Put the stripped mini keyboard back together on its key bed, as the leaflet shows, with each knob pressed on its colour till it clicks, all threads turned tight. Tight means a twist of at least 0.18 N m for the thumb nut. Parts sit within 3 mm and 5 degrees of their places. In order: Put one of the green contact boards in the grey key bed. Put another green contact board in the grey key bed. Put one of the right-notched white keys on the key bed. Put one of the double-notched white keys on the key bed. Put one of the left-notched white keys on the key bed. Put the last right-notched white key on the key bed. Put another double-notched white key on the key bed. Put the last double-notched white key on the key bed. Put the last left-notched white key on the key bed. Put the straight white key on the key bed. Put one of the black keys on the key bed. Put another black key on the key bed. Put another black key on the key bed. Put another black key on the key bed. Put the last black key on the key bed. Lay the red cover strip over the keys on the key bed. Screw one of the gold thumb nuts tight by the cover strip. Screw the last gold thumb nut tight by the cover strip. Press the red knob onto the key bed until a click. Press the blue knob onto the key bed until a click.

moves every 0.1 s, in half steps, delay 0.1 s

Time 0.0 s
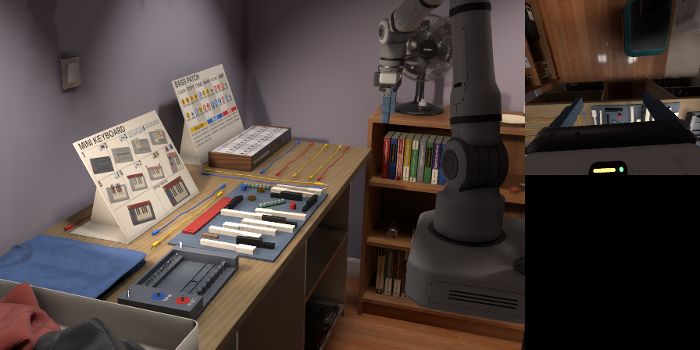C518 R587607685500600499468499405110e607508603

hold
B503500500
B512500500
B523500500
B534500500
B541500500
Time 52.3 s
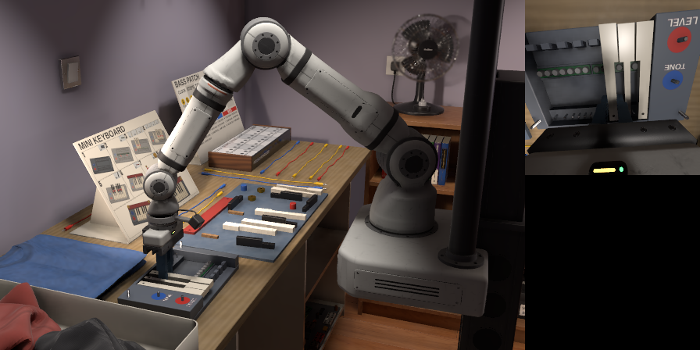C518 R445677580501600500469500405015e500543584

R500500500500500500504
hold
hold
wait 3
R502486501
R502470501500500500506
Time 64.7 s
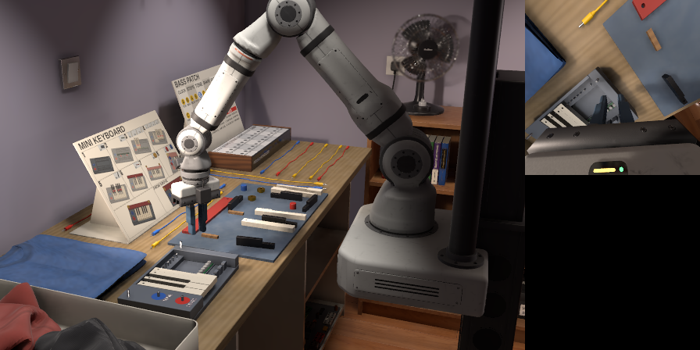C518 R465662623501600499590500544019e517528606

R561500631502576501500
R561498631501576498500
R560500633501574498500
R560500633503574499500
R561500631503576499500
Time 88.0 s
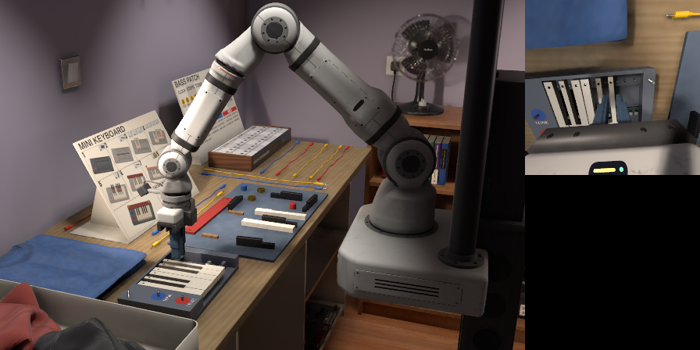C518 R450667596500600500533500595018e509534593

R537472545500546500500
R552488564500566500500
R564498579498580499500
R570500585498588499500
R573500589501590498500
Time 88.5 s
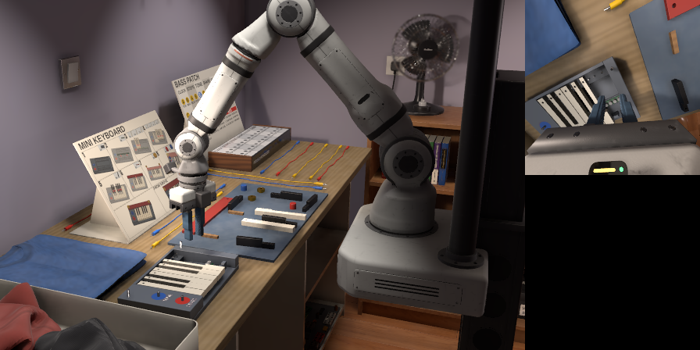C518 R464662612500600499581501559025e517527602

R573500589501592498500
R573500589501592498500
R573500589500592500500
R573500589501590498500
R573500589501592498500
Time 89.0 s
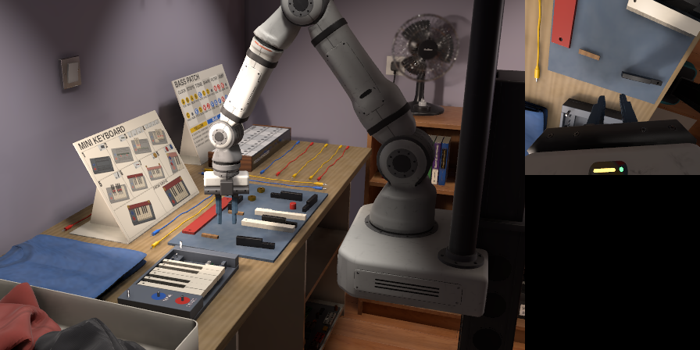C518 R481662633500600499599500490025e527523615

R573500589501592498500
R573500589503592499500
R573500589503590499500
R573500589501590498500
R572500591500592500500
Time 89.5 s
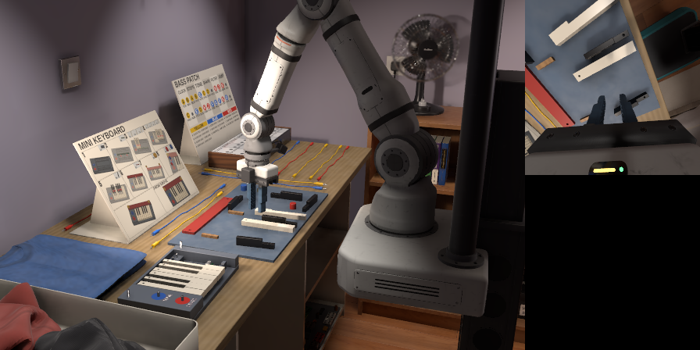C518 R500662655500600499561500421025e537522627

R572500591501592498500
R571510588503588499500
R565522582503582499500
R553538567501568498500
R540546550501550498500
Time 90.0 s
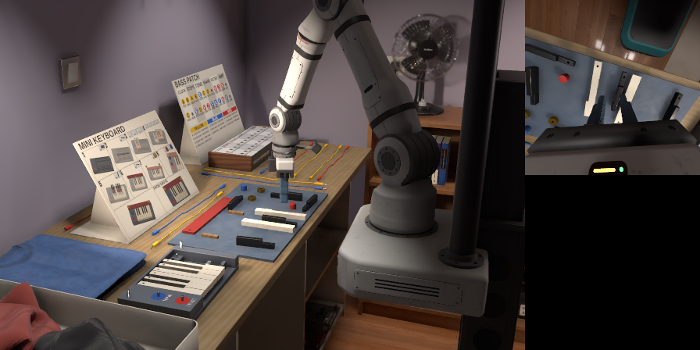C518 R518665676500600500488500401025e544526640

R522544527501528498500
R508534513502512501500
R502518505
hold
hold
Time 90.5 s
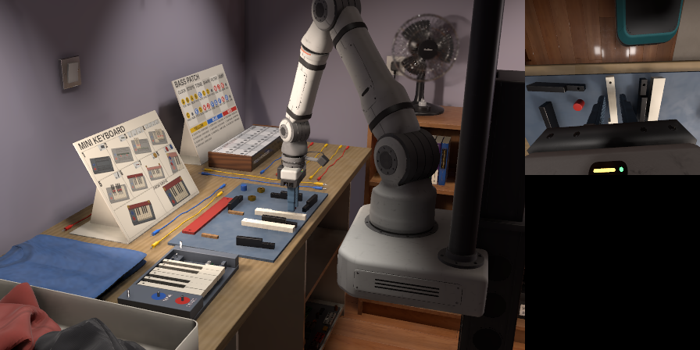C518 R522674682500600500470500404025e544531647

hold
hold
R500506500
R499514502
R499524502
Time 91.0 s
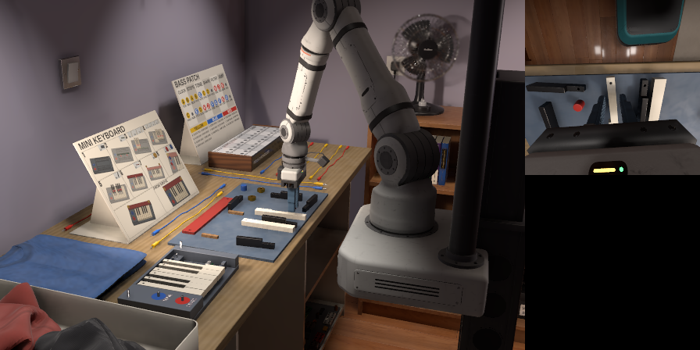C518 R522675682500600500471500404025e543532648

R499530502
R500528500
R501520498
R500510500
hold
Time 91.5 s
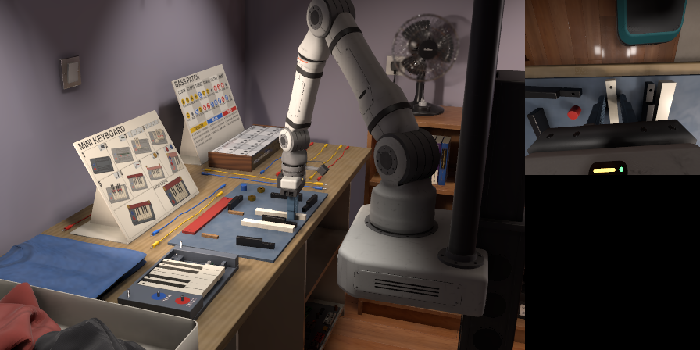C518 R522681682500600500471500404025e541536651

hold
R500500500500500500474
hold
hold
hold
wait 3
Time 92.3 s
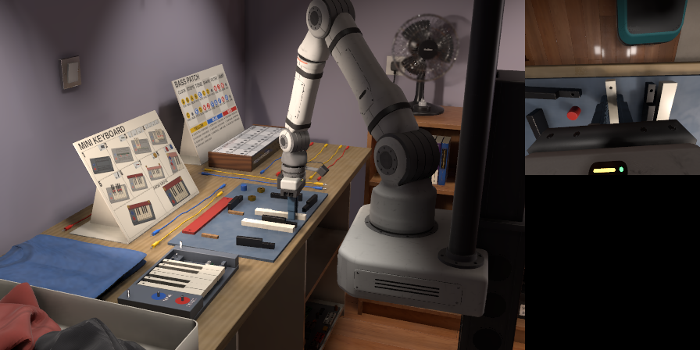C518 R522681682500600500471500404015e541536651

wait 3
R500486500
R501470498
R501448498500498500500
R498436495500494500500
R486432485500482500500
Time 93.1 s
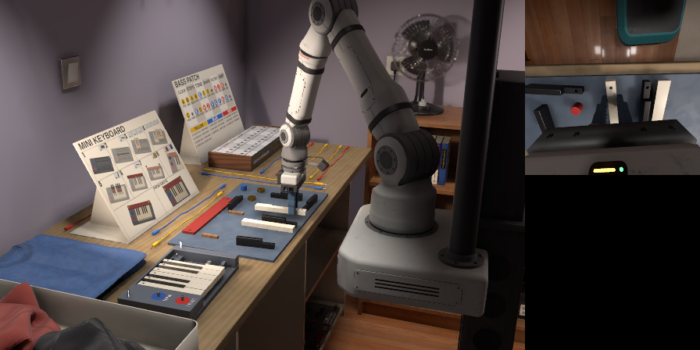C518 R522674682500600500472500404015e544529646

R476440471500468500500
R462458457500452500500
R453476446498440499500
R447490439499432497500
R444496436500430500500
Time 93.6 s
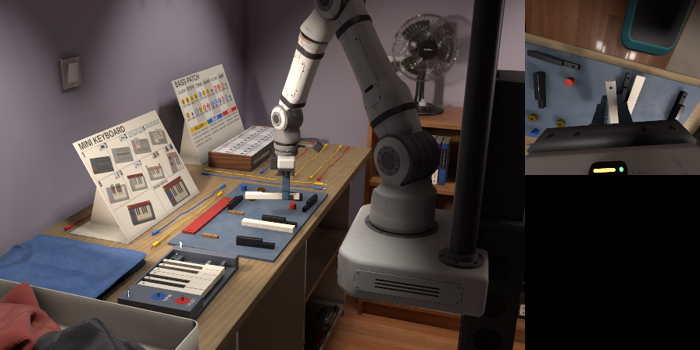C518 R512662670501600500515500401015e542523634

R444500434500430500500
R446500435500430500500
R446500437500428500500
R444500436499428502500
R444500436497430501500
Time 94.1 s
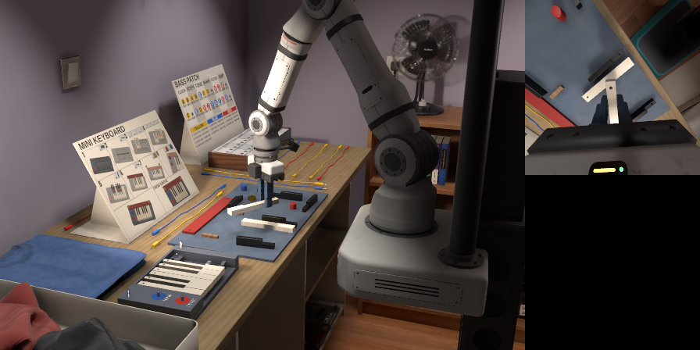C518 R498662654500600501571500430015e534523625

R444500434498430499500
R446500435500430500500
R446500435500428500500
R446498437500428500500
R444498436498430499500
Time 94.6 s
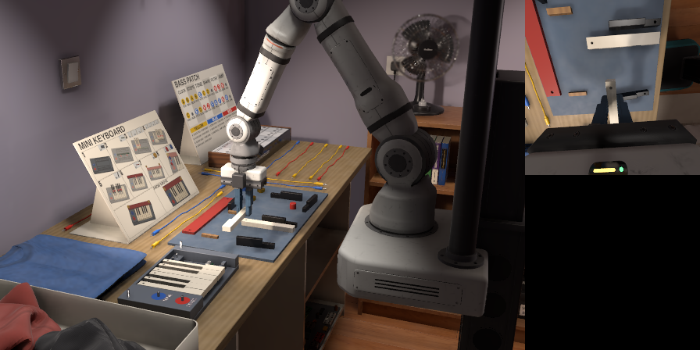C518 R485662639501600501598499479015e527524616

R444500436497430501500
R444500436497430501500
R446500435500428500500
R446500435500428500500
R446500435500430500500
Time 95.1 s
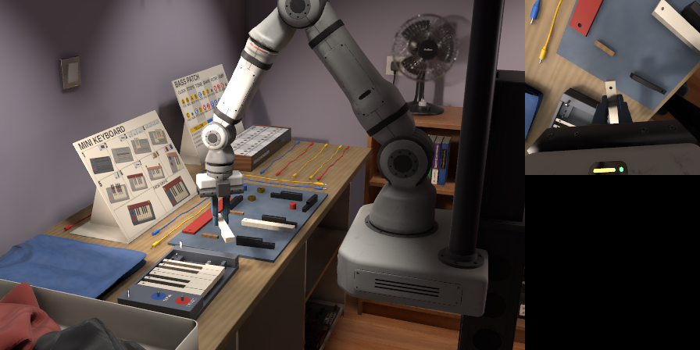C518 R470662621501600501588499547015e519526607

R446498437497430501500
R446498437497430501500
R447500439500432500500
R453508446500440500500
R463518455500452500500
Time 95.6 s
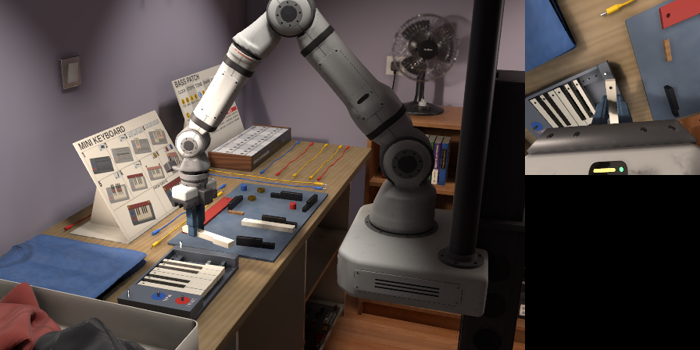C518 R456663606501600501546499589015e513530598

R476530473497468501500
R486540485497482501500
R494538494
R499530497
R502516501
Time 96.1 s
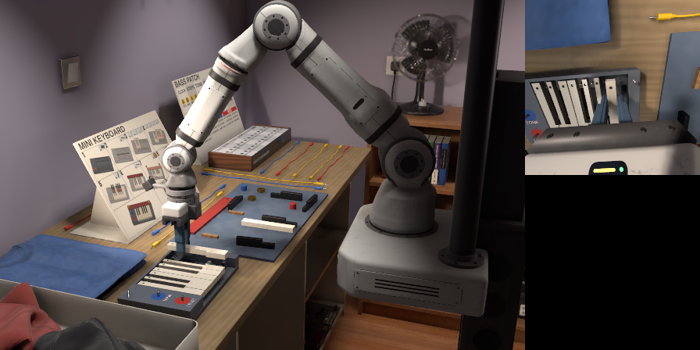C518 R452671602501600499532500595015e506537597

hold
hold
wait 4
R500502500
R500506500
R500508500
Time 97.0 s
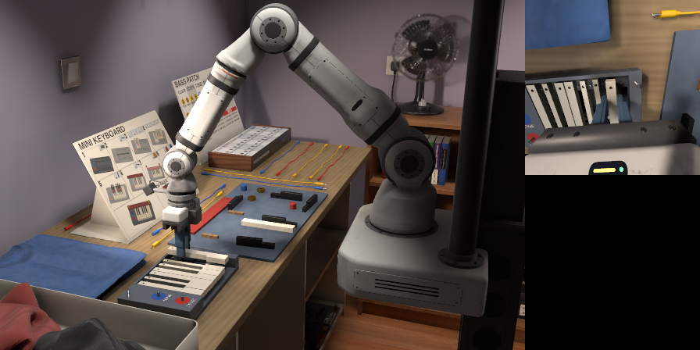C518 R453672602501600499532500595015e505537597

R501508498
R501506498
R501504498
R500506500
R500508500
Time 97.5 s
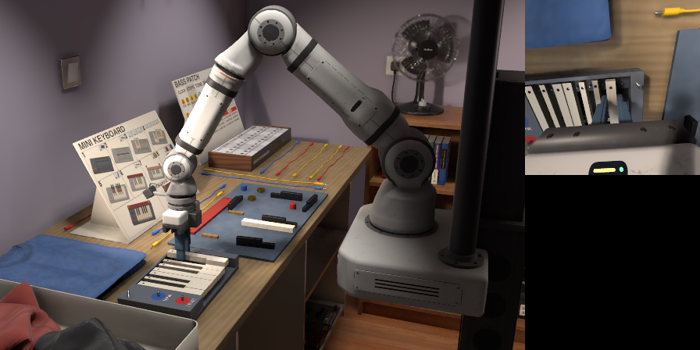C518 R452674602501600499532500595015e504538597

R500510500
R500510500
R500508500
R500506500
hold
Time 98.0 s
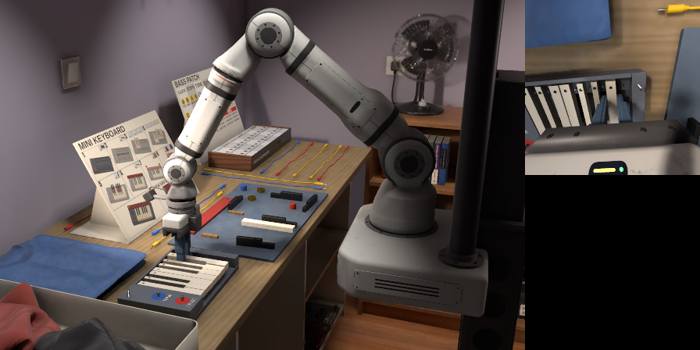C518 R453676602501600499532500595015e503540597

hold
hold
R500500500502500501510
R500500500502500501504
R500500500500500500500
hold
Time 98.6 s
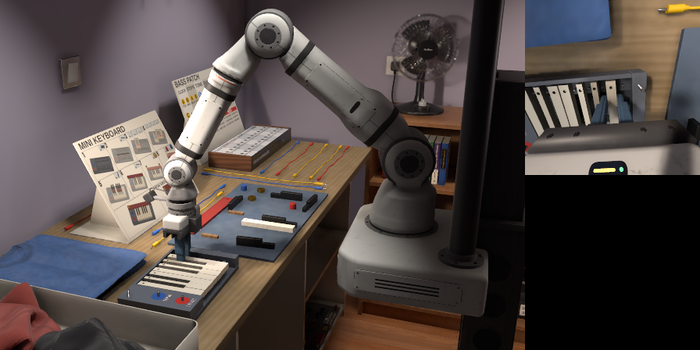C518 R452677602500600500532500595019e503540597

hold
hold
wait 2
R500486500
R500470500500500500512
R502452501
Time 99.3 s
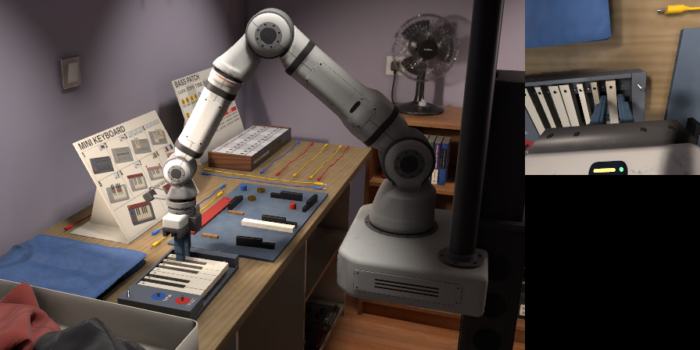C518 R452674602500600500532500595019e505538597

R504444501500502500500
R506444508500512500500
R511454518500526500500
R522472535500546500500
R530488548500566500500
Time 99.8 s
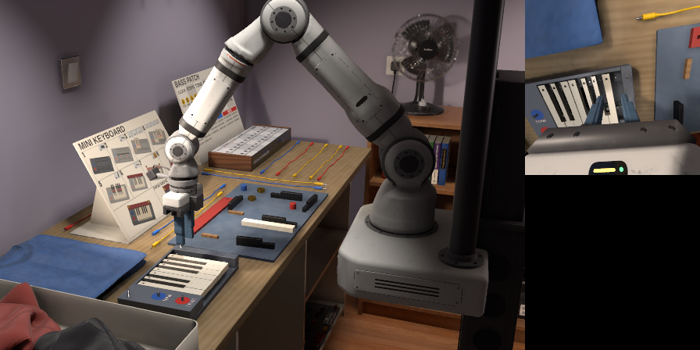C518 R456662607500600500553500585031e512531598

R539498560499582497500
R541500565498590499500
R542500567500592500500
R542500567500592500500
R542500567501594498500
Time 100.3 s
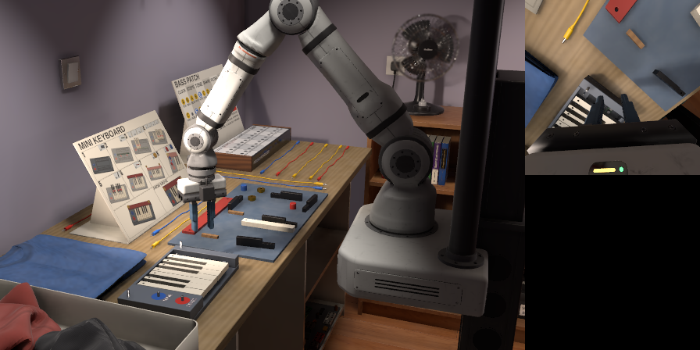C518 R466662623500600499598500521031e518528607

R542500567501594498500
R542500567501592498500
R542500567500592500500
R542500567500594500500
R542498567500594500500
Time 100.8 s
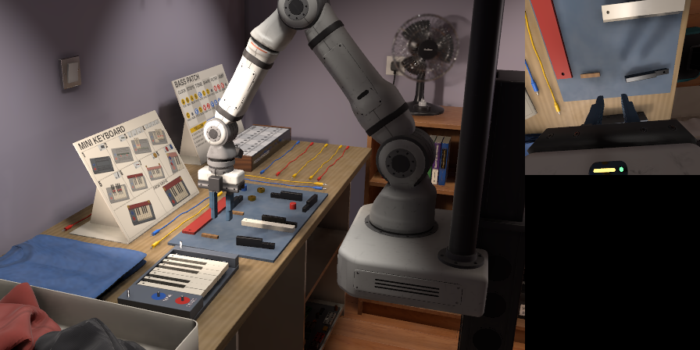C518 R476662639500600499586500449031e523526617

R542500567501594498500
R542500567501594498500
R542500567501592498500
R542500567502592501500
R540510567502590501500
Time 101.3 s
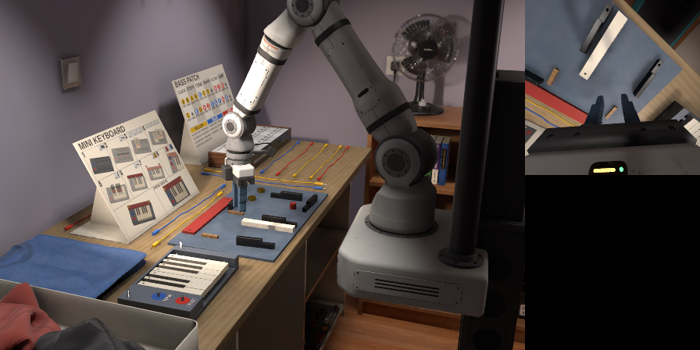C518 R487662656500600499520499402031e529526626

R538522562501586498500
R531538551501570498500
R523546538500550500500
R514542522500528500500
R506532508500514500500
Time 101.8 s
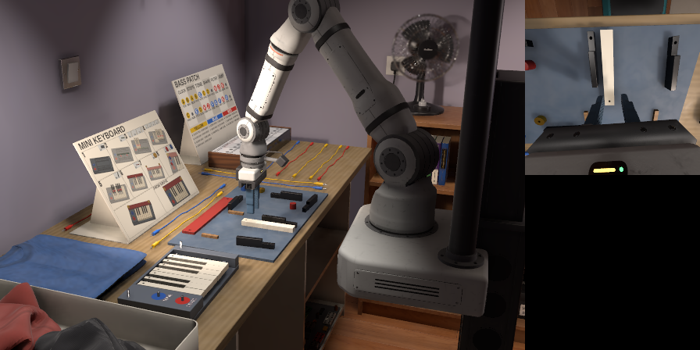C518 R494672667500600499466499406031e529532636

R502518501
hold
hold
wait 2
R501504503
R501510504
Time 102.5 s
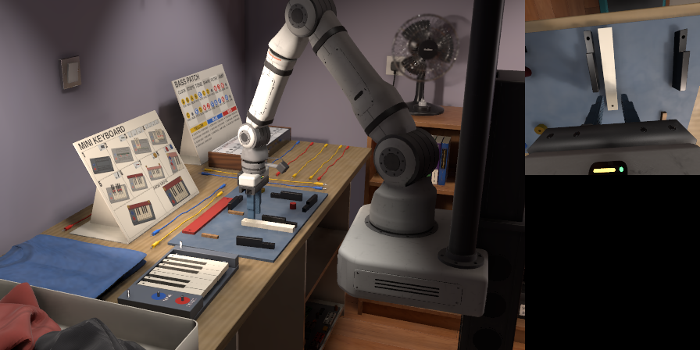C518 R494673667500600500465500406031e528533637

R501520504
R499524502
R500520500
R500514500
R500508500
